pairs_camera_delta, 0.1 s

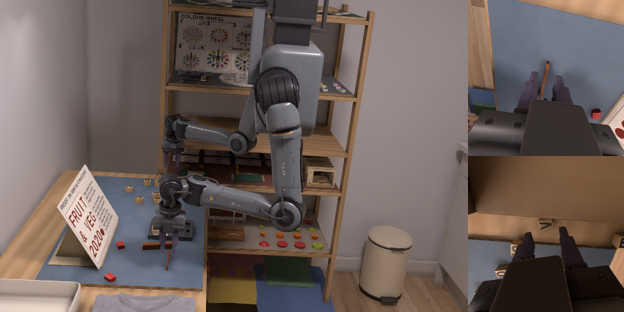R -284 37 2369, -12 88 45, 95 -3 30, 42. L -205 288 1633, -7 94 33, -100 -6 -6, 26. Base. Camera 920, 8 -94 -33

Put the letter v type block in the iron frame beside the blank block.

R: position x=-1 y=+13 z=+5 | L: position x=+0 y=+0 z=+0 | base forward=+0 left=+0 turn_left=+0.0
